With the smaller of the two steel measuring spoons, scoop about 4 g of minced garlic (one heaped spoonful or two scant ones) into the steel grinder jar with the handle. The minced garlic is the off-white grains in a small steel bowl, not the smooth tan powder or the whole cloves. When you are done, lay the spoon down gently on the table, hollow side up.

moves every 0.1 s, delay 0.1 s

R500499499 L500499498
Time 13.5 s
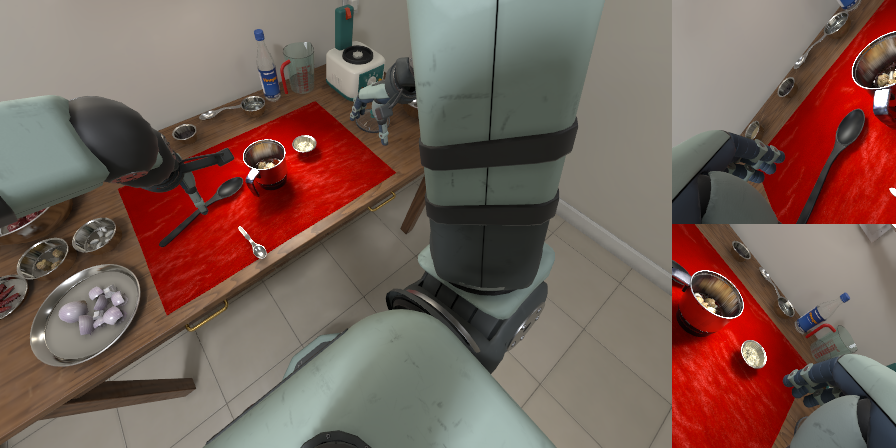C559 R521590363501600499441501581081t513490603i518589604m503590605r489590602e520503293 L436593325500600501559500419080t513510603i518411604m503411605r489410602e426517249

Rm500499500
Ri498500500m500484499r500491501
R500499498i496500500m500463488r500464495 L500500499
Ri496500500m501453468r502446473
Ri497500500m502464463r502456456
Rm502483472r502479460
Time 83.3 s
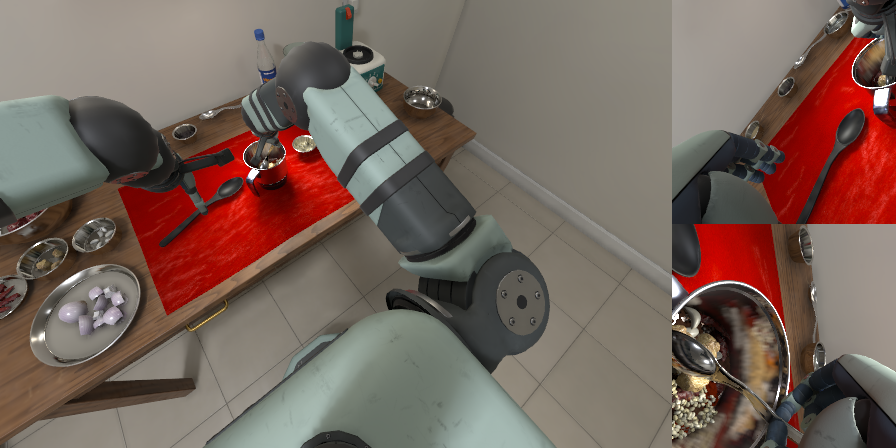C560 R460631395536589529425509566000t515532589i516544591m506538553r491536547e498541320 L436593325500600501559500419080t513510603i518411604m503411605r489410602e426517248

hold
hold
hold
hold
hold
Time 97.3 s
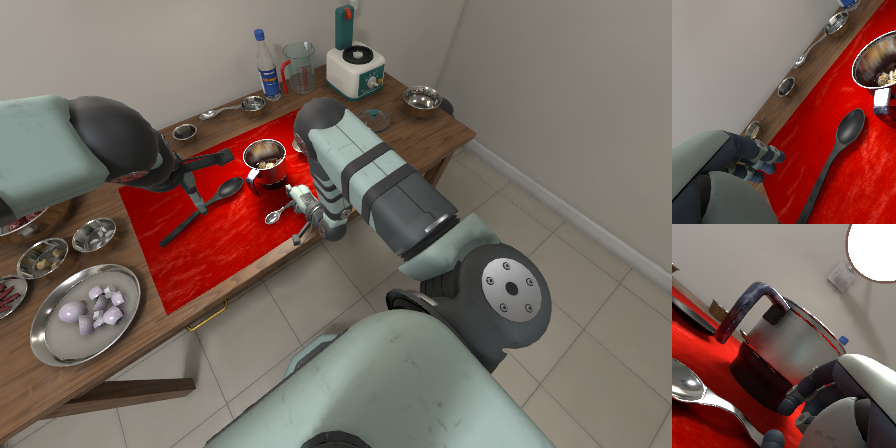C559 R471655362455579543463440571008t514524589i515553591m506536562r491534555e500562328 L436593325500600501559500419080t513510603i518411604m503411605r489410602e426517249

Rt500494501
Rt500493501
hold
Rt499493501
hold
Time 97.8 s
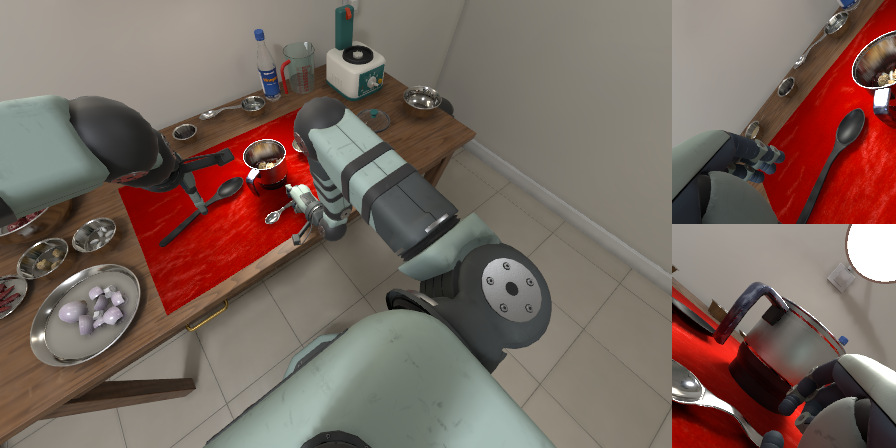C559 R471655362455579543463440571009t515523588i515553591m506536562r491534555e500562328 L436593325500600501559500419080t513510603i518411604m503411605r489410602e426517249

hold
hold
hold
hold
hold
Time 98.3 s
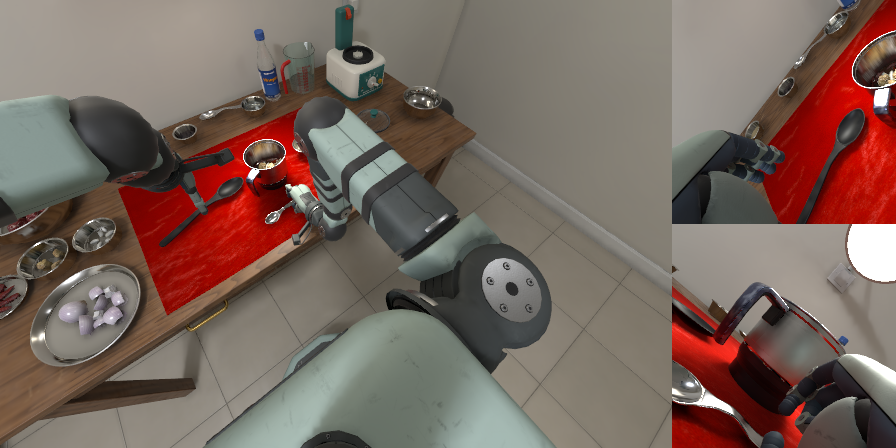C559 R471655362455579543463440571009t514523588i515553591m506536562r491534555e500562328 L436593325500600501559500419080t513510603i518411604m503411605r489410602e426517249

hold
hold
Rt500494502
hold
hold
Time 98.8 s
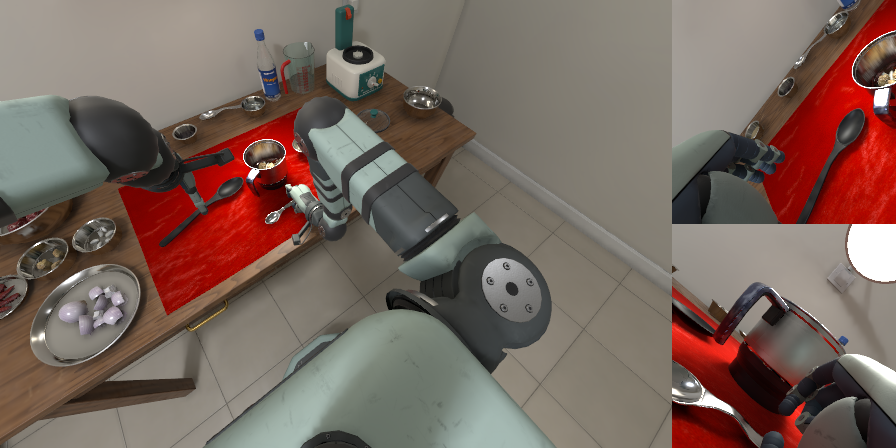C559 R471655362455579543463440571009t515523589i515553591m506536562r491534555e500562328 L436593325500600501559500419080t513510603i518411604m503411605r489410602e426517249

R502499497t499486501i499508500
R503493496500500499500t497482501i498512500
R504482496498500497500t497481501i498511500
R506471497496499493500t498489500
R509461498494499489500t501503500
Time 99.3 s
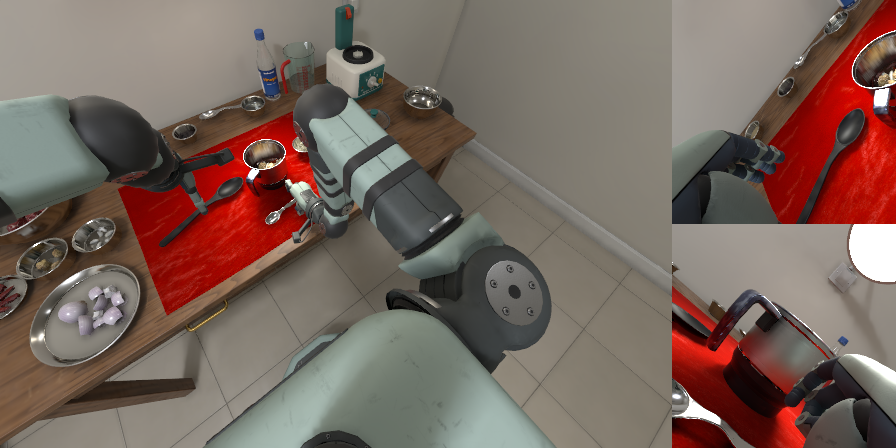C560 R472650361458581540461444573032t512506591i513564591m506536562r491534555e500557327 L436593325500600501559500419080t513510603i518411604m503411605r489410602e426517248

R511456498491499486500t502508499i500501500
R511454498490498485500e547434490
R511456498490498485500t500505499
R509464499492499487500
R506474499494500490500
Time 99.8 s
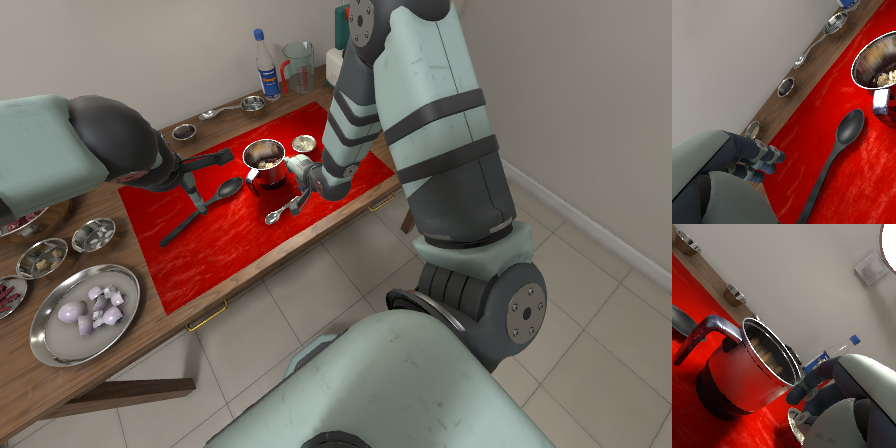C560 R478628360479594525448467579026t513513590i513565591m506536562r491534555e518525322 L436593325500600501559500419080t513510603i518411604m503411605r489410602e426517248

R503487499
R501496499
hold
hold
R500499499
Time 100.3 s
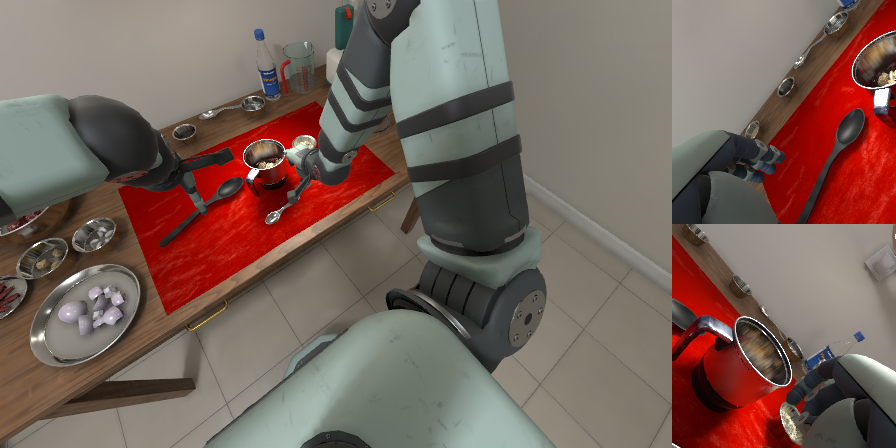C559 R480624360485597522446474580025t513514590i513565591m506536562r491534555e521517316 L436593325500600501559500419080t513510603i518411604m503411605r489410602e426517248

hold
hold
hold
hold
hold
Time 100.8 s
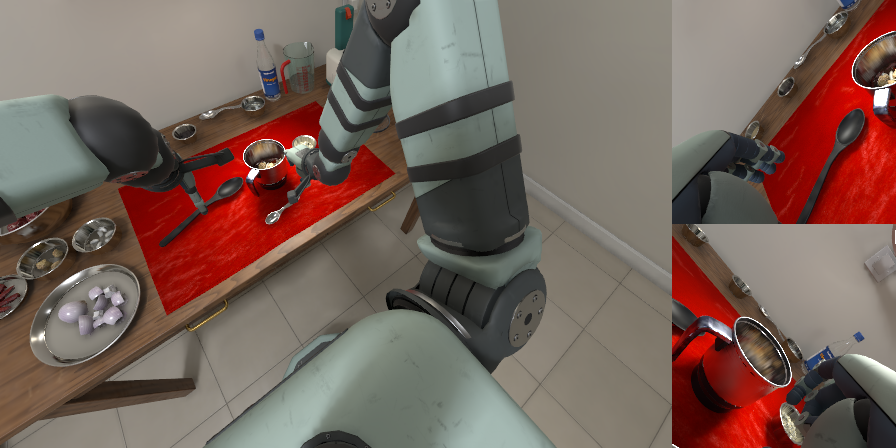C559 R480624360485597522446474580025t513514590i513565591m506536562r491534555e521517316 L436593325500600501559500419080t513510603i518411604m503411605r489410602e426517248

hold
hold
hold
hold
hold
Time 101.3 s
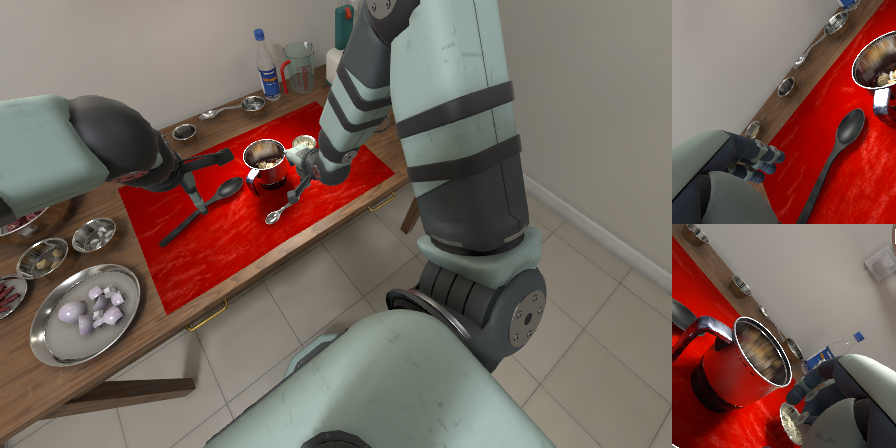C559 R480624360485596522446474580025t513514590i513565591m506536562r491534555e521517316 L436593325500600501559500419080t513510603i518411604m503411605r489410602e426517248

hold
hold
hold
hold
hold
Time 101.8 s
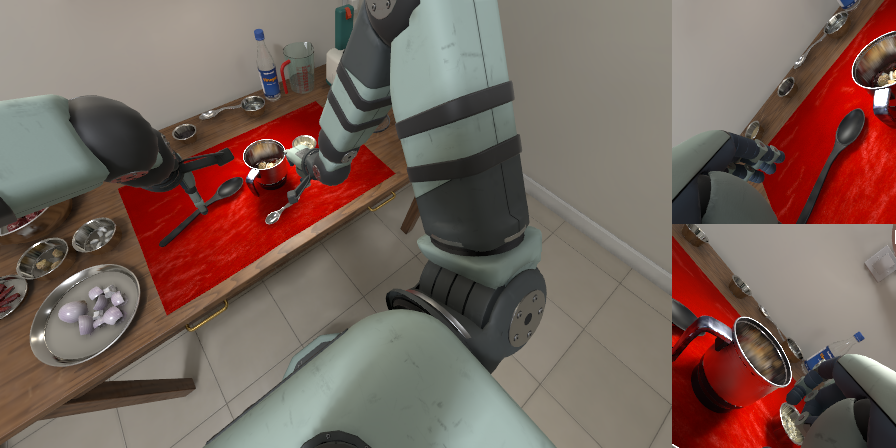C559 R480624360485596522446474580025t513514590i513565591m506536562r491534555e521517316 L436593325500600501559500419080t513510603i518411604m503411605r489410602e426517248

hold
hold
hold
hold
hold
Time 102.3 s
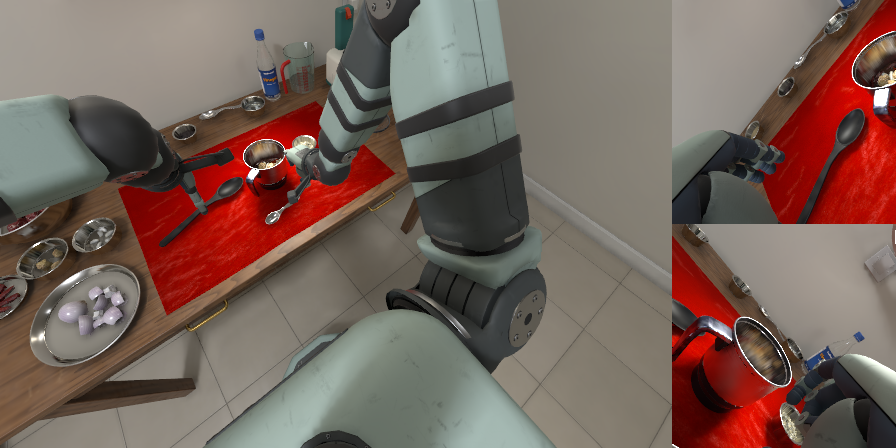C559 R480624360485596522446474580025t513514590i513565591m506536562r491534555e521517316 L436593325500600501559500419080t513510603i518411604m503411605r489410602e426517248

hold
hold
hold
hold
hold
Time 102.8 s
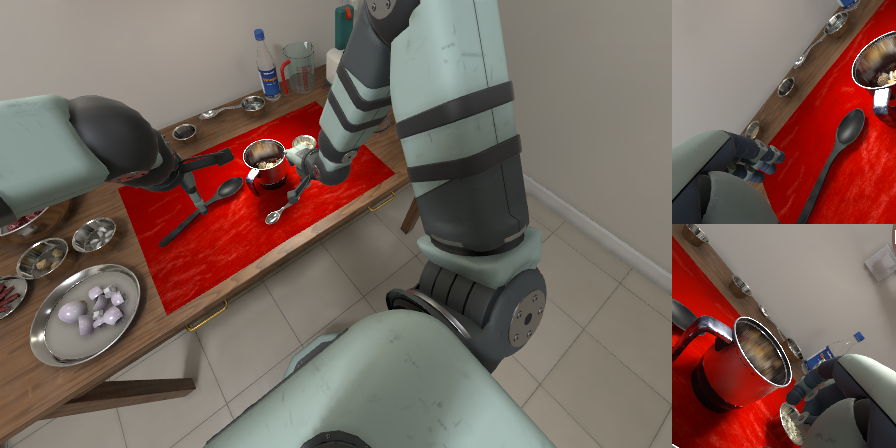C559 R480624360485596522446474580025t513514590i513565591m506536562r491534555e521517316 L436593325500600501559500419080t513510603i518411604m503411605r489410602e426517248

done
